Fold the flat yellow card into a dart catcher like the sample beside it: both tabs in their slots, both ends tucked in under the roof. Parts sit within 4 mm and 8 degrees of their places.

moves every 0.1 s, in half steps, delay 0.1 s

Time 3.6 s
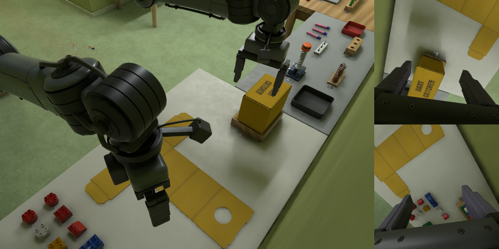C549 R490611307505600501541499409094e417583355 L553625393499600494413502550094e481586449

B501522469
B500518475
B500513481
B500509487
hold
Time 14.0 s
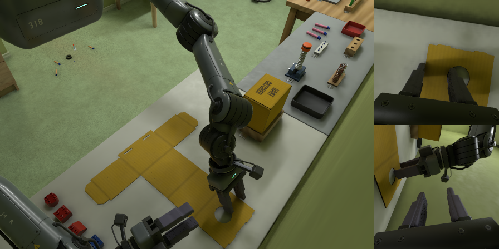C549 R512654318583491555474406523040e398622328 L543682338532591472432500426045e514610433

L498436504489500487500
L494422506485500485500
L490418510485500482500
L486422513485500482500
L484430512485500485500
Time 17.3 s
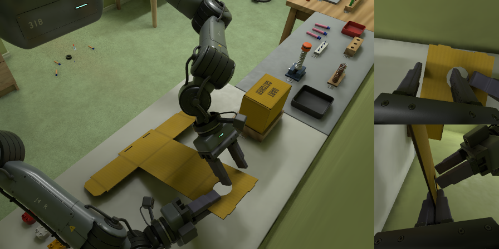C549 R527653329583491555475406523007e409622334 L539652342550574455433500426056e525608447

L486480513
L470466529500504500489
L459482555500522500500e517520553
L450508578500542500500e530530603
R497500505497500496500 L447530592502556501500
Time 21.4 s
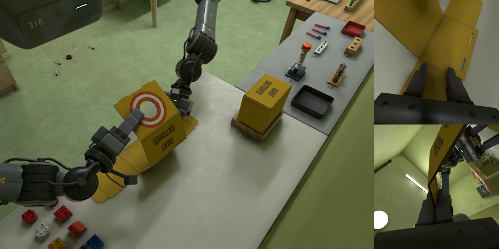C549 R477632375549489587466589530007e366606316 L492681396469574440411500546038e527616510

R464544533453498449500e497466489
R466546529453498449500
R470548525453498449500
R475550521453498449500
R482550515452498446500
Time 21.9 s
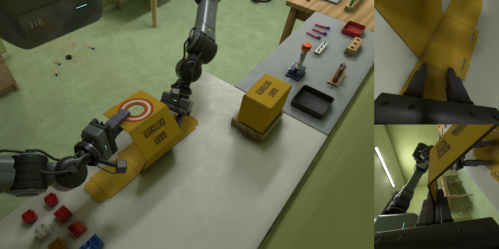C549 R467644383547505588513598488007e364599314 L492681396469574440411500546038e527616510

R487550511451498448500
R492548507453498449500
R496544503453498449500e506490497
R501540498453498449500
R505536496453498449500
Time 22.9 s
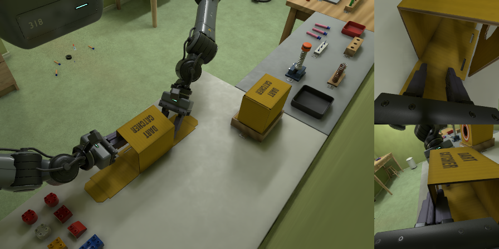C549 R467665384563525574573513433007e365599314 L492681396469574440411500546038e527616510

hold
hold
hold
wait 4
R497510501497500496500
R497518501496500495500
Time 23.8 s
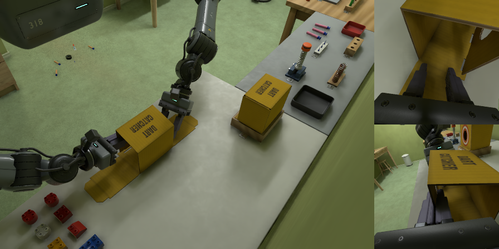C549 R467666383565525572574504433007e364599314 L492681396469574440411500546038e527616510

R497520501
R497518501498500499500
R495512502
R494506503
R494502503
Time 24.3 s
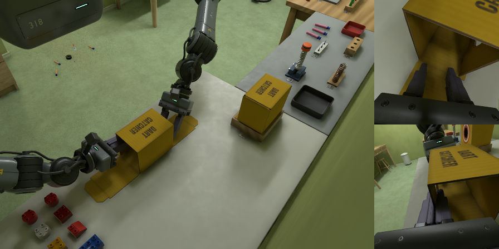C549 R467670384565525572574501432007e365602314 L492681396469574440411500546038e527616510

R493502505
R493500505
R490500506
R490502506e504494497
R494502503e505496498
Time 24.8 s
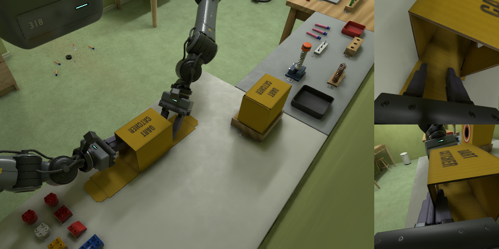C549 R466671385566525571573500432007e364602314 L492681396469574440411500546038e527616510

R498504499
R500506496
R503504495
R507502492
hold
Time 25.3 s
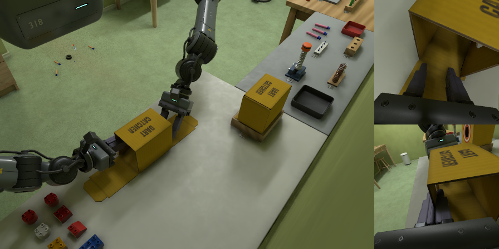C549 R466671385565525571574501432007e365602314 L492681396469574440411500546038e527616510

hold
hold
R501502498500500500511
hold
hold
hold
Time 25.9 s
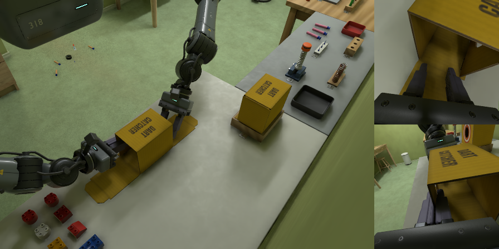C549 R466671384565525572574500433012e366601314 L492681395469574440411500545038e527616510

hold
hold
R498498499500500500540 L501508503503500499540
R487492486500500500540 L502498505503500499540
R472484468499500502540 L505486507503502499540
R455478448495500504540 L512472511503504499540
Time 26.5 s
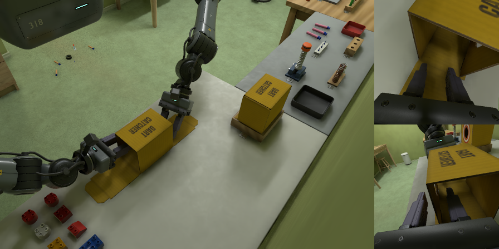C549 R465670382565525572574500433046e365601314 L493681396469574441411500545038e527616510

R451478436491500509534 L518468517504506497540
R460492435479500518500 L526478528508510493540
R472508439468500530500 L532488538512516491540
R479518438459498537500e493456496 L537494541514518492537
R482522438456498539500 L537496541514518492500
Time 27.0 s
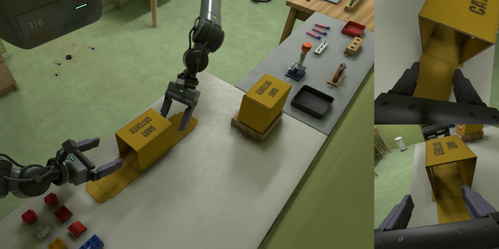C549 R454668367560545566573501432094e351588314 L498675402468579448415501553072e530610512

R482524438455500541500 L537496541515518490500
R482522438455500541500 L537494541515518490500
R485516448461500533500 L531494531511514492500
R491512463472498526500 L521498523509510496500
R493508483485498515500
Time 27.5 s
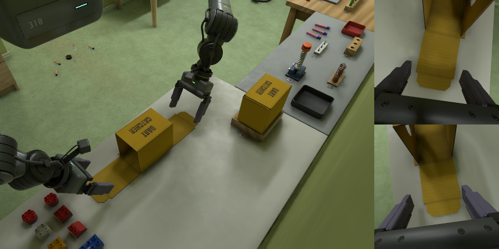C549 R449673350537584540574500432094e358578311 L508673413468587463425500566094e532603511

R498502495 L501500503
hold
L500500500
hold
hold
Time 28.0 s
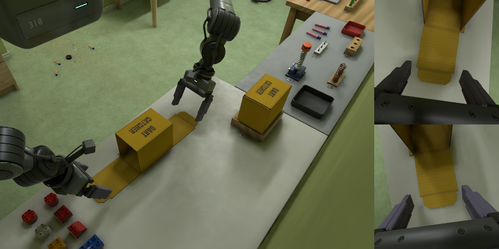C549 R448674348531588535574500433094e362576311 L509673414468588466426499567094e533603511

hold
R503500499
hold
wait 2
R500516500 L500516500
R503530499e516504500 L499532502
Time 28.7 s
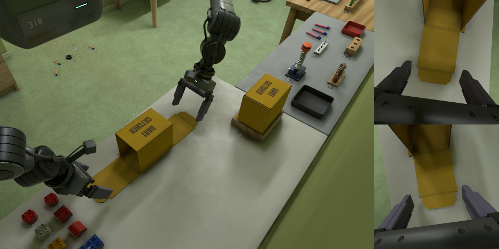C549 R449674348531588535574500433094e362576311 L509673414468588466426499567094e533603511

R502534501e517508498 L499536502
R500530500 L500532500
R500524500 L500522500
R500516500 L500516500
R500508500 L502510501
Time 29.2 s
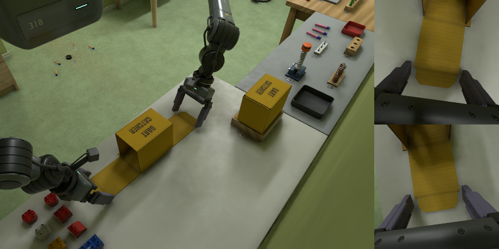C549 R449682348531588535574500433094e365579311 L509681414468588466426499567094e532606510

R500504500500500500481 L500506500500500500481
hold
R500502500
hold
hold
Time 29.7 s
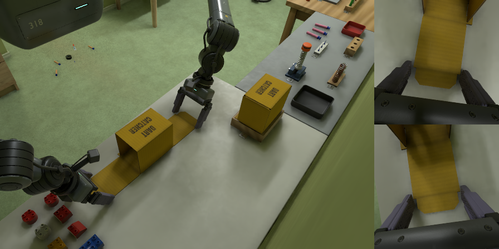C549 R449682348532588535574500433082e366580311 L509682414468588465426500567094e532607511

hold
L497500501
R498492504496500503500 L497492501504500497500
R500480504494500506500 L496478500507500495500
R507464504492498507500 L498464495508500493500
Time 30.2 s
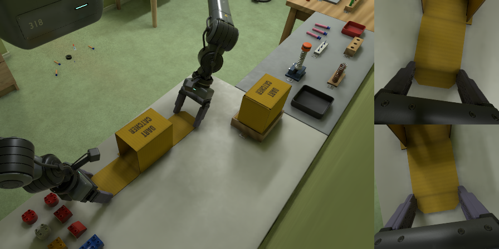C549 R449681348530590533574500433080e366579311 L509681415470589467426500567080e532607510

R511452506492498507500 L495452488508500493500
R515444515491500509500 L486444483509500491500e518478459
R520440522491500509500 L480440478509500491500e523464446
R528440529491498509500 L475440470509500491500e526454432
R531444535491498509500 L469444465509500491500e523450424
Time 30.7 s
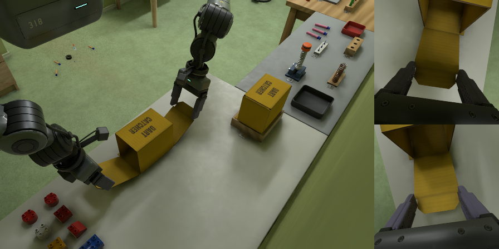C549 R452668351522594524574500433080e372571311 L506668411478594475425500567080e536601501

R533452539492498507500 L467452464508502493500e517454423
R531464535495500504500 L471464466506502497500e511462435
R522478526 L477478476e505470457
R511490513 L486492488e503476481
R496506495505498496500 L503508506495500504500e502490526
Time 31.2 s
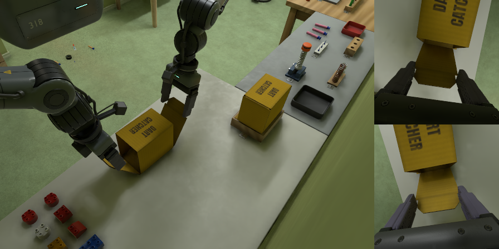C549 R459658359517597519574500432080e386563313 L500658404483597481426500567080e540590483

R481522480509498491500 L516522520491500509500e499504561
R473532474512500491500 L523532529488500509500e494514574
R473538474512500491500 L523538529487500511500e490516577
R475544475513500489500 L521544528487500511500
R478544479512502491514 L519544524490498510514
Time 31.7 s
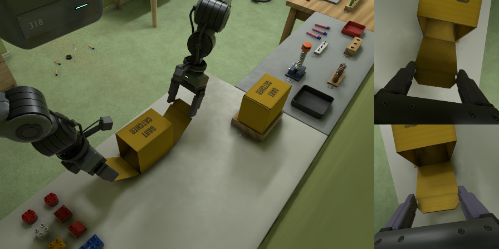C549 R454665353524593527575500434080e374568311 L505665410475593473426500567080e539590497

R486530488507502495500 L510528515494498506500
R496510495 L504510505
hold
R501500498
L500500500500500500500
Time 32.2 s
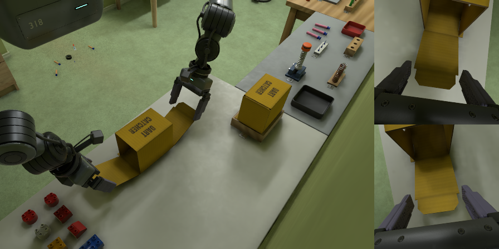C549 R451670350528591531574500433094e367573311 L507670412472591469426500567094e537592505

R500496500 L500496500
R500478500 L500478500500498500500
R500460500503506499468 L502460501501494503468
R501464498509528500500 L503462499501472510500
R500480496516552504500 L504478500502448517500
R500490496521566507500e460510503 L506492501503434520500
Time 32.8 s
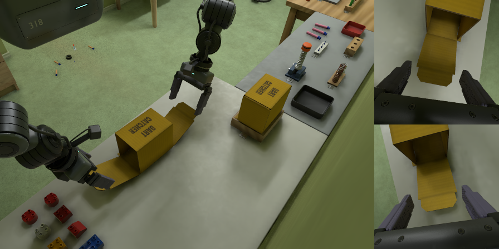C549 R451663350531590531568502426093e363572311 L507663412472590467420497560094e537590507

R502498492522572505500e459512505 L507498499504428523500
R500500491522574505500e462514507 L507500499503426524500e487496536
R499500490524576506500 L508500502503426524500
R500500491524574506500 L511500501504426523500
R499502490522574505500 L511502501504426523500
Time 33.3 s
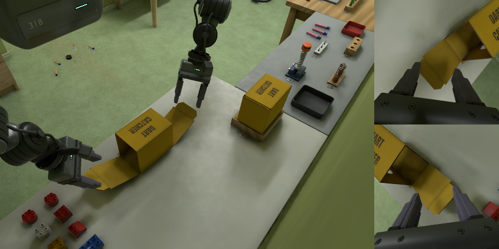C549 R451662348545586524507523403062e353575313 L509662412481586453403476497062e534590517

R499502490522574505500e484506505 L511500501503424524500e492502510
R499502490522572505500e493502501 L509502505503428524500
R499500490519558503500e496500500 L510500503502442517500
R497500494512542502500e497502501 L507500504502458513500
R497500496506522501500 L502502501501478507500
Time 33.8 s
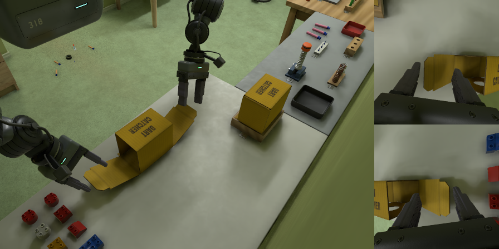C549 R451662345552585509447540426062e349577313 L512662413496585448431460439062e532590521

R501500498502508501500
hold
R500500500 L500500500500500500500
R499502502 L498502499
R502514505 L496514498
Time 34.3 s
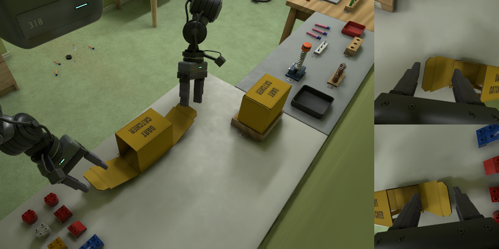C549 R451662345552585506439542433062e349577313 L512662413499585448439458433062e532590520

R507528508 L494528494
R509530509 L493530492
R507526508 L493528492
R505520507 L495520493
R504514505500500500460 L496512495500500500460
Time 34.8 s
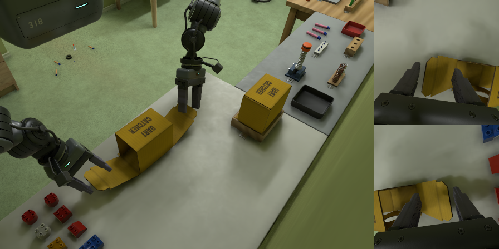C549 R452668347552585506439542433062e353580313 L511669411499585448439458433062e533594518

R502506501500500500460 L498506499500500500460
R500500500500500500460 L500502500500500500460
L500500500500500500460
L500500500500500500466
R500500500500500500460
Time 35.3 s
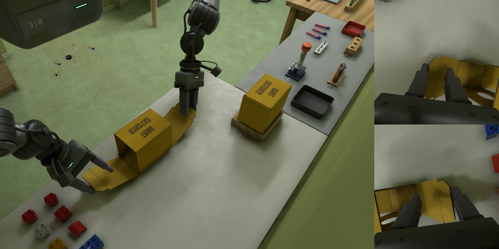C549 R453670347552585506439542432056e354581312 L510670411499585448439458433027e533595517

R500500500500500500466
L500500500
hold
R501502503500500500497
hold
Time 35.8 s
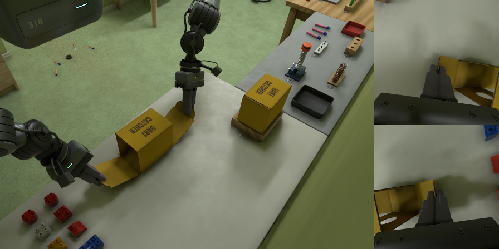C549 R453670347552585506439542432006e354581312 L511670411499585448439458433005e533594518

R501502503500500500504
R501502503499500502500 L498502499501500498500
R501506503491500509500 L498506499509500491500
R499512502480500519500 L497512501521500482500
R502516501471498528500e619478490 L498516499531500473500
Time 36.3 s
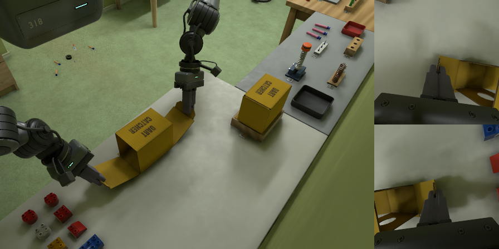C549 R452670347549587503438538432002e357581312 L511670411501587450438462431005e533595515

R500518500465498531500e651472499 L498518499535500469500e528508358
R502516501464500533500 L501516498536500467500e521488336
R502516501465500531500 L497516496535502469500e510456323
R502516501466500529500 L496516498535502469500e493420309
R504516502466500529500e654490564 L498516499535500469500e466398301
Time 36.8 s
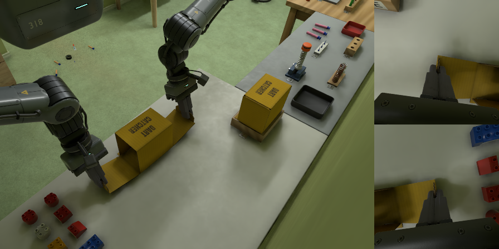C549 R452675347523594476433498426004e394575313 L510675411525594478433501426005e539593479

R504516502466500529500 L503514499532500470500e442406315
R504512502471500523500 L504510500526500473500e434436359
R501506503486500513500e560496544 L502506501515500485500e452462417
R500498500504500497500 L499498502498500504500
R501490498520500481500 L502490501480500519500
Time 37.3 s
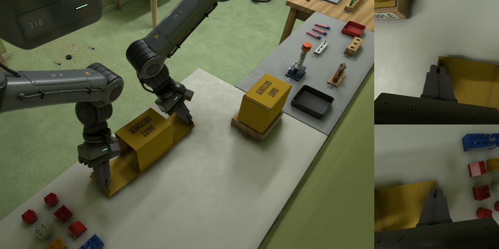C549 R452678347503588453437465431004e424574329 L510678411547588501437535431005e527573439

R500486500534500471500 L502484501468500530500
R499482502543500464500 L499482502459500537497
R499482502544500461500 L497484501457500540503
R499484502543500460500e301524459 L497486501457500540500
R500484500538500464516e329524484 L500486500460500535515
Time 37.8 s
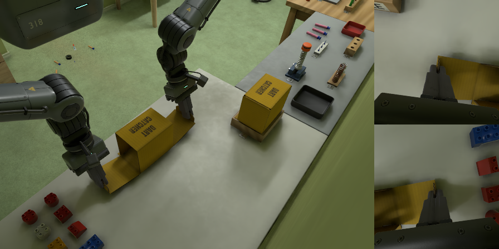C549 R452674347528594481433505426004e389573312 L511674411522594474433495426005e540572476

R500490500523500479500 L500490500475500521500
R501496498
L504498497497500501500
hold
L498502504
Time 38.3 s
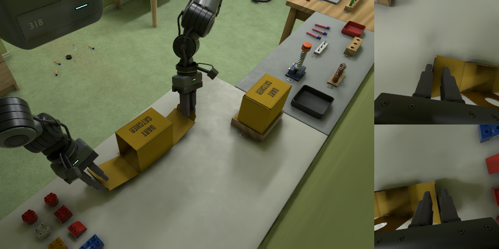C549 R453672347544590497436529429020e366576311 L511672411506590456436470429020e540577501

R498496499501500498516 L499498502499500502516
R493478492507500492500 L508478507493500508500
R485464485517500486500 L514464517485500515500
R476474478530500475500 L521474528472500526500
R472490471539500467500 L527490531463500534500
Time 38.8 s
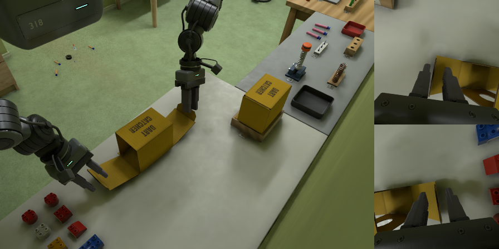C549 R451668345548587503437537431036e356576312 L512668413501587451438463431034e537577511

R473502474535500469500 L524502527465500531500
R484506480525500475500 L520506518472500521500
R493504487512500486500 L513504509485500510500
hold
hold
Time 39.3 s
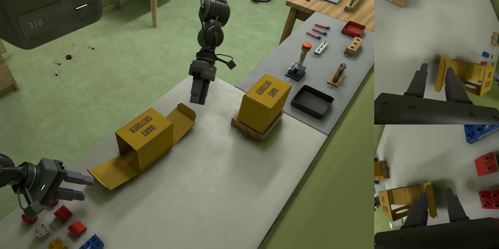C549 R446667339567570523450566445036e333582320 L518667419483570431450433445036e526582533

R502504501500500500500 L499502497
R503510504504500497500 L497512496498500504500
R503518506508500493500 L497522496493500508500
R504526509509502491500 L497528496490500510500
R506528515510502490500 L494530494488502509500
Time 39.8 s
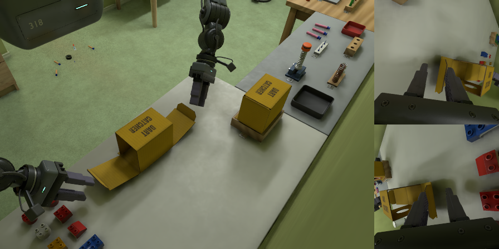C549 R446669340569568525452569447036e333583320 L517670418481568429452431446036e527582532

R513514518510502490500 L489516487488502509500
R520498522510500490500 L482496479488500509500
R520482522513500489500 L480480478490500510500
R520472522514500487500 L478470479489500512500
R524464527515500485500 L474462472483500514500
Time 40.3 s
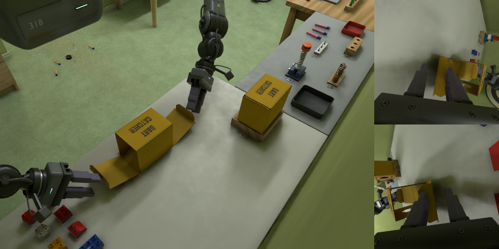C549 R450671345575558531458579455036e336586319 L514672414474558423459421455036e529585529

R530462532517500486500 L470460468482500515500
R533464536517500486500 L467464464485500515500
R533470536514500487500 L467470461487500511500
R530480532509500491500 L469480465491500509500
R529490530506500494500 L471490470494500506500
